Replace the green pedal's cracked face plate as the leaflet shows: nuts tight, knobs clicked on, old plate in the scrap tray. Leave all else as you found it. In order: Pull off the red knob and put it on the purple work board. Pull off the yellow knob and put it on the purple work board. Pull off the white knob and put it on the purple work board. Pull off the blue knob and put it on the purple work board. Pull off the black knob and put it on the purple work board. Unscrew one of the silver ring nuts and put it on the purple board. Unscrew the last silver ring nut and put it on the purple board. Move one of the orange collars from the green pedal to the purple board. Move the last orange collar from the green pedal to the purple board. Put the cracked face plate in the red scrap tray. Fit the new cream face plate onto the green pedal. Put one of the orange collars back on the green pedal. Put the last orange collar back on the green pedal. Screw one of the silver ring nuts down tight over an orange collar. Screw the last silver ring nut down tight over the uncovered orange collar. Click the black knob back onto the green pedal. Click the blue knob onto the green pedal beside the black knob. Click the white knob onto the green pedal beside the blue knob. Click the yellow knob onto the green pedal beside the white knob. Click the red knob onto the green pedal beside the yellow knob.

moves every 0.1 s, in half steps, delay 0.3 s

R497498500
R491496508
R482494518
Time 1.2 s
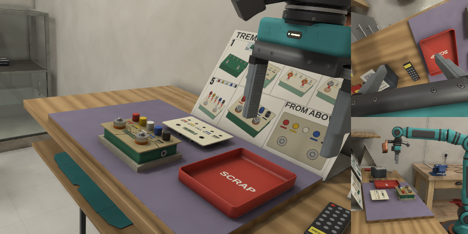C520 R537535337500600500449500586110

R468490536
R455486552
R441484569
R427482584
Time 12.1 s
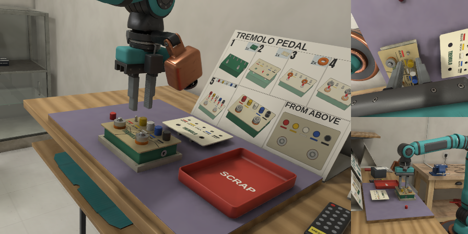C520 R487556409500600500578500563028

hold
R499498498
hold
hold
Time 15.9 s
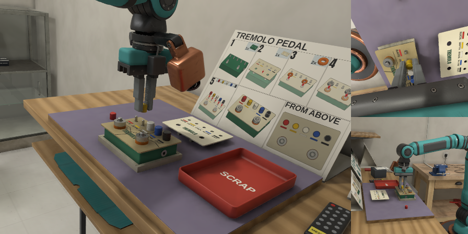C520 R488557411500600499578500562015

R478540588
R478544582
R482544568
R486542549
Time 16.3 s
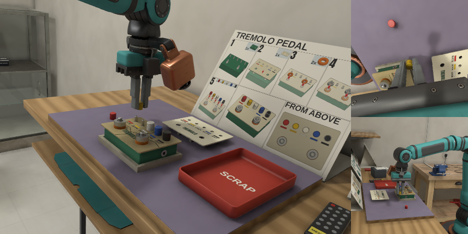C520 R485561427500600499578500562015

R491536526
R496530511
R498522501
R500516497
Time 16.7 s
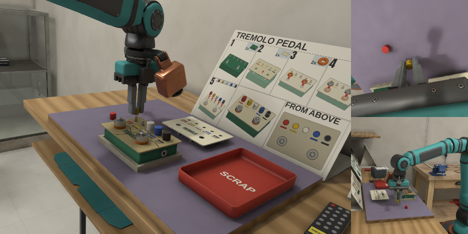C520 R482570438500600499578500562015

R500508497
R500502497500500500513
hold
hold
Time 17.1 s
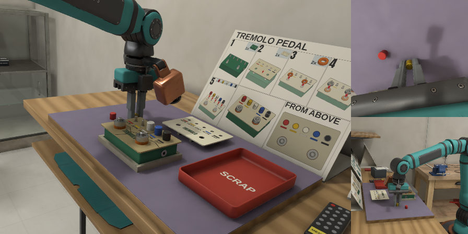C520 R482574439500600500578500562015

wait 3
R499486498
R499472496
R504456483
R511444464
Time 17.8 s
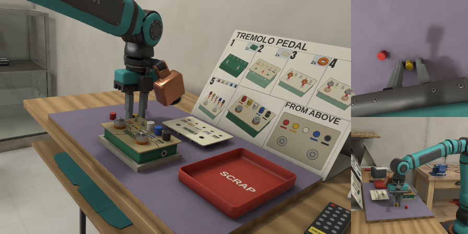C520 R482574439500600499578500562028

R520438435
R527436408
R532442390
R536450382
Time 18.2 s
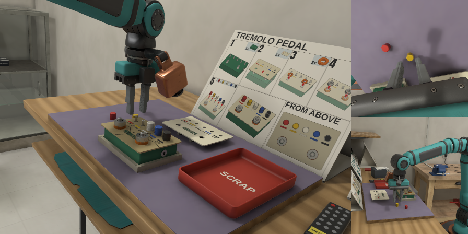C520 R483567436500600499578500562028

R536462382
R532474390
R526490411
R521506432
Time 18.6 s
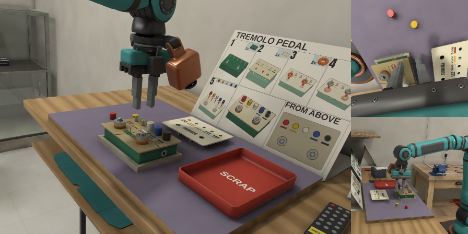C520 R488558417500600500578500562028

R512512458
R504514480
hold
hold
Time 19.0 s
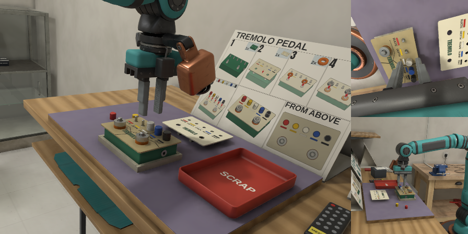C520 R493556403500600500578500562028

hold
hold
R500506497
R500514497
R500522497
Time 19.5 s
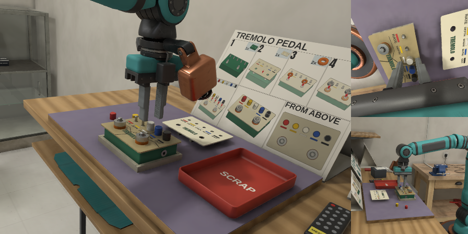C520 R493558401500600500578500562028

R499524498
R499520498
R499512498
R499504498
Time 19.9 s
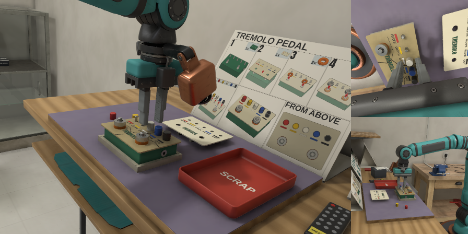C520 R493561401500600499578500562028

hold
R499498498502498499472
hold
hold
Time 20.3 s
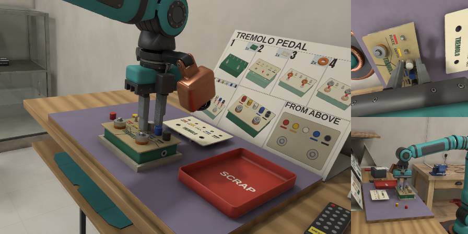C520 R493564401500600499578500562028

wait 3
R500496500
R504494502
R504490502
R503484500
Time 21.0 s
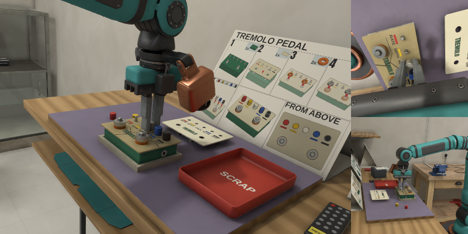C520 R493564401500600500578500563015

R500478500502500499500
R497478497
R497484497
hold
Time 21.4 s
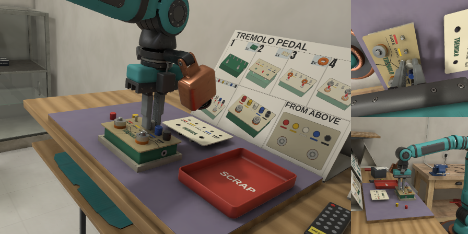C520 R494562402500600500578500563015

hold
hold
R499486498
R498474501
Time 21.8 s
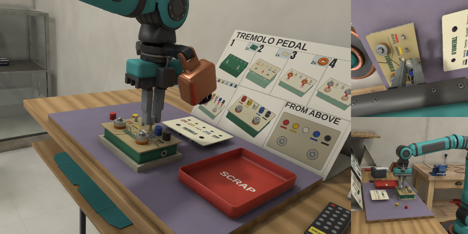C520 R494560401500600500578500563015

R493470517
R490476538
R484490564
R481506582
R479520592
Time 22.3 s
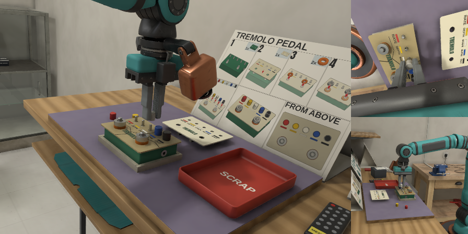C520 R493557402500600500578500563015

R479530595
R479540589
R481548579
R484552558
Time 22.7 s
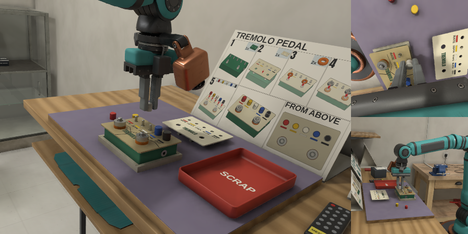C520 R491558415500600499578500563015

R491552539
R494544518
R497536505
R499522498
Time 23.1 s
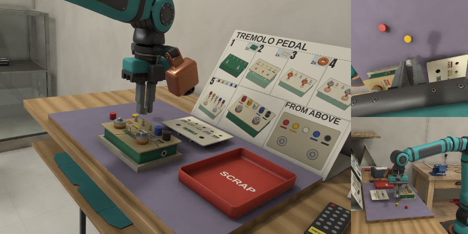C520 R488566430500600499578500563015

R499512498
R500506497
R499502498500500500513
R500500497
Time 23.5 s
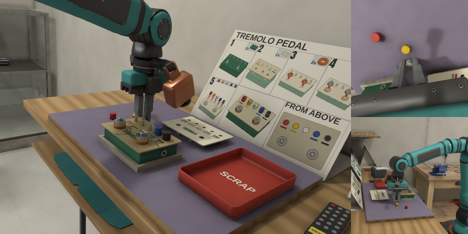C520 R487573432500600500578500563015

hold
hold
hold
hold
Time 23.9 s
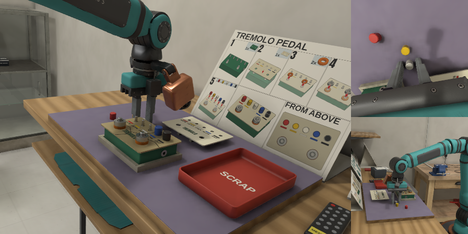C520 R487574432500600500578500563028

R499484498
R499470496
R502450487
R506436474
R515428447
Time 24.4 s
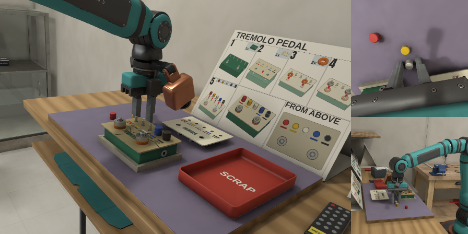C520 R487573432500600500578500563028

R522428418
R532438393
R534450381
R536468379
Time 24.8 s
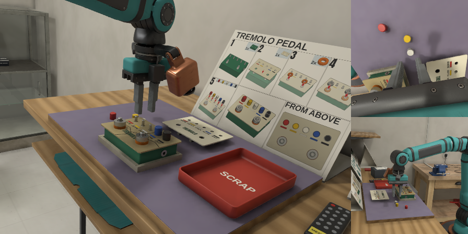C520 R489563427500600500578500563028

R532482388
R527500408
R519514431
R510518460
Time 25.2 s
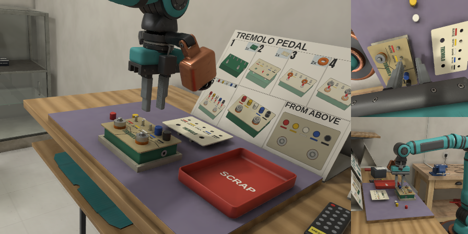C520 R494555407500600500578500563028

R504516480
R500508494
hold
hold
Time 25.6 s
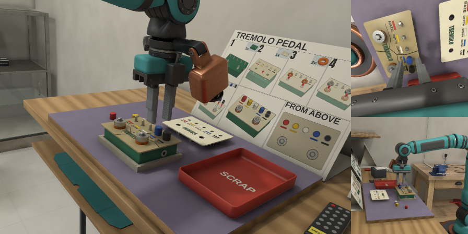C520 R498557396500600500578500563028

hold
R499506498
R499514498
R499522498
R499524498
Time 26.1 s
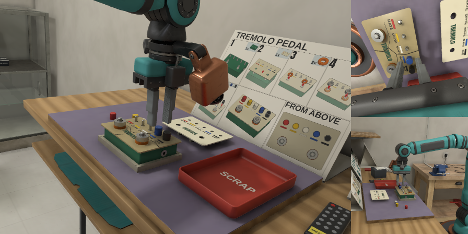C520 R498558396500600500578500563028

R499518498
R499512498
hold
hold
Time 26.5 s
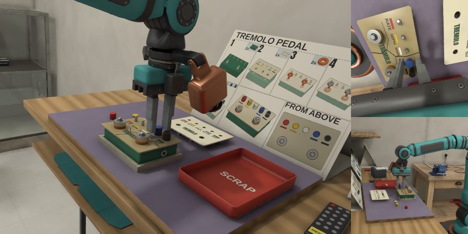C520 R498562396500600500578500563028

hold
R499498498500500500472
hold
hold
hold
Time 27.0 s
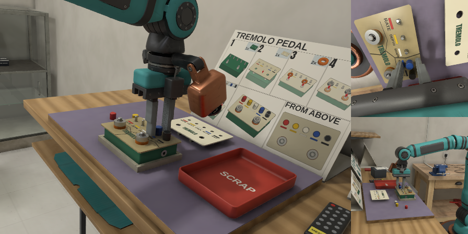C520 R498564396500600500578500563028

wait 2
R501496502
R503494503
R504490502
R501484502
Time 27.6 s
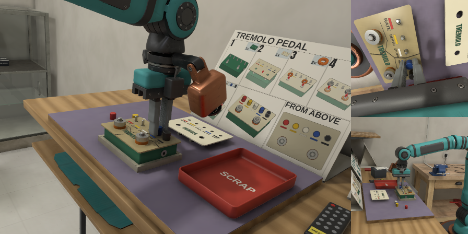C520 R498564396500600500578500563015

R500478500
R497478497
R497484497
hold
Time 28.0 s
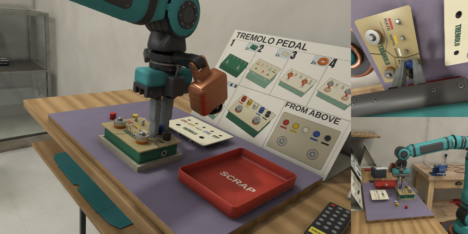C520 R498563396499600499578501563015

hold
hold
R499484498
R496472501
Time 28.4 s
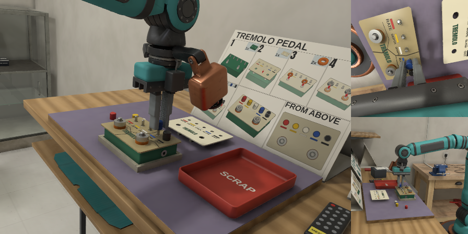C520 R498560396500600500578500563015

R484466519
R469472540
R449488570
R434504589
R424520602
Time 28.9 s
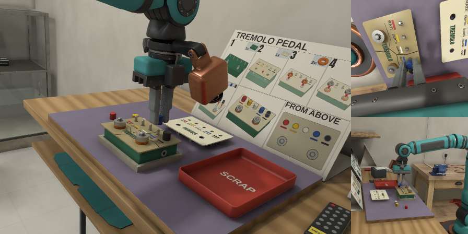C520 R497557397500600500578500563015

R421530605
R424540602
R431550594
R445556574
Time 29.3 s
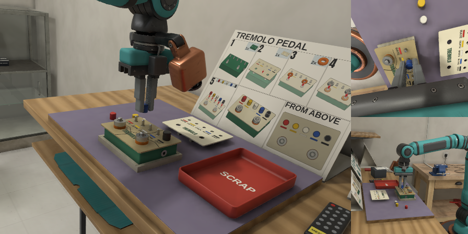C520 R487557411500600499578500563015

R461556552
R477548528
R489538512
R496524501
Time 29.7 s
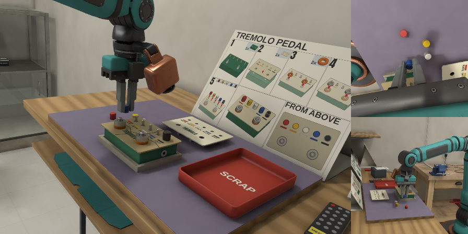C520 R476565428500600499578500563015

R500514497
R500506497
R500502497500500500513
hold
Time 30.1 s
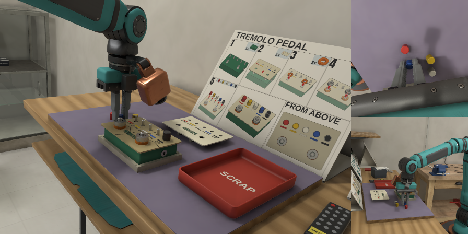C520 R473573432500600500578500563015

hold
hold
hold
hold
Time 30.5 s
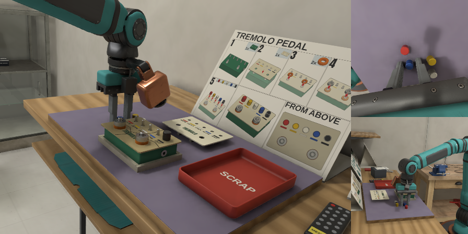C520 R473574432500600500578500563028

R499486498
R502474496
R510458484
R521448466
R540442442
R554442422
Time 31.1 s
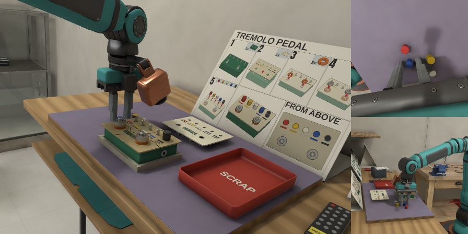C520 R473572432500600500578500563028

R567448406
R571454399
R573458395
R573466395
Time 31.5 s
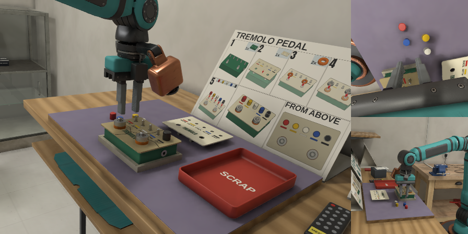C520 R480563422500600500578500563028

R570474397
R565484407
R554500425
R538514443
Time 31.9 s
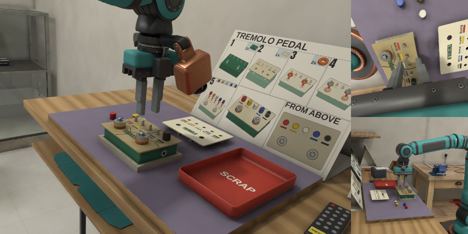C520 R493556404500600500578500563028

R521518466
R508516485
hold
hold
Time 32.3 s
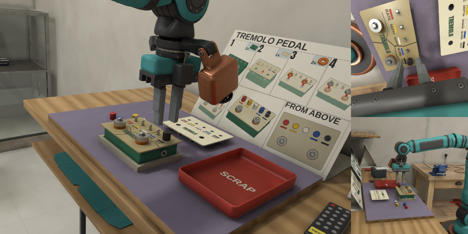C520 R501557391500600500578500563028

hold
hold
R499506498
R499514498
R499522498
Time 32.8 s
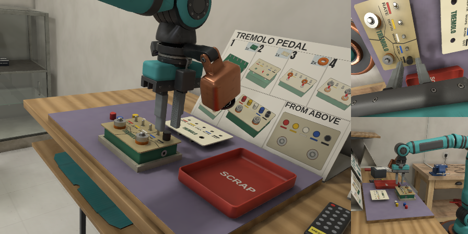C520 R502558391500600500578500563028

R499524498
R499520498
R499512498
hold
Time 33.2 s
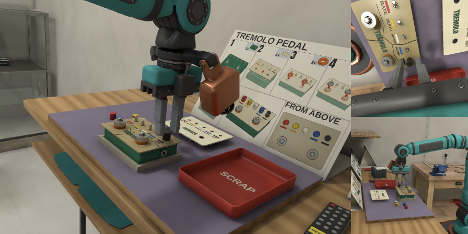C520 R502561390500600500578500563028

hold
R499498498500500500472
hold
hold
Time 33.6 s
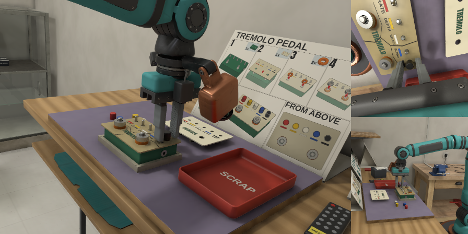C520 R502564391500600500578500563028

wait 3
R503496500
R504494502
R504490502
R503484500502500499500
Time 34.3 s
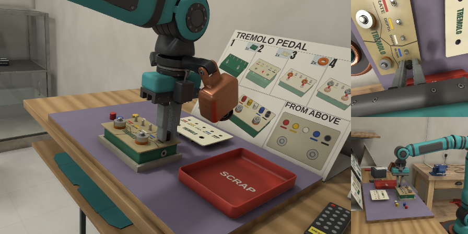C520 R502564391500600500578500563015

R500480500
R497480497
R497484497
hold
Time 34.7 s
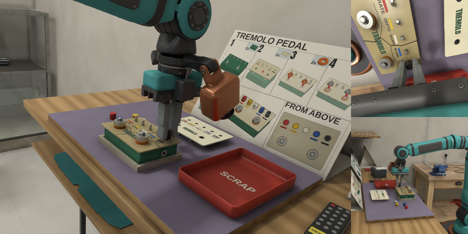C520 R502562391499600499578501563015

hold
hold
R499484498
R496472501
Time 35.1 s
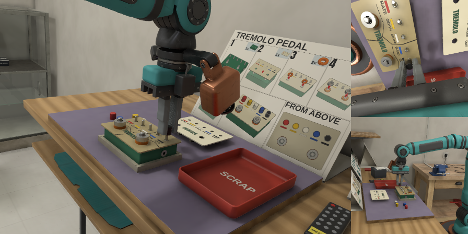C520 R502560390500600500578500563015

R486464515
R475466532
R460476555
R446488573
R437502583
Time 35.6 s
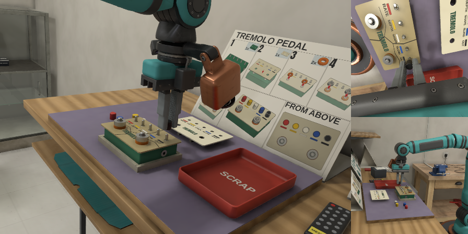C520 R502557391500600500578500563015

R435512587
R435522587
R438532585
R440544578
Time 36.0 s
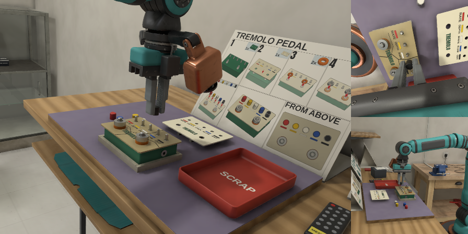C520 R494555403500600499578500563015

R448554568
R461558550
R476558531
R488548513
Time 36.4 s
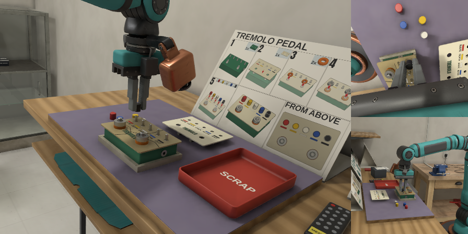C520 R483560418500600499578500563015

R495538504
R499524498
R500514497
R500506497
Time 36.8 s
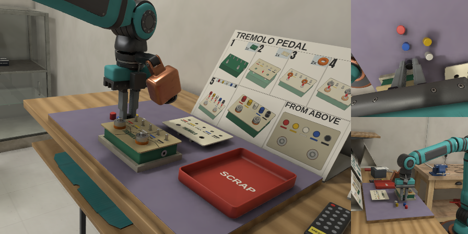C520 R478570425500600500578500563015

R499502498500500500513
hold
hold
hold
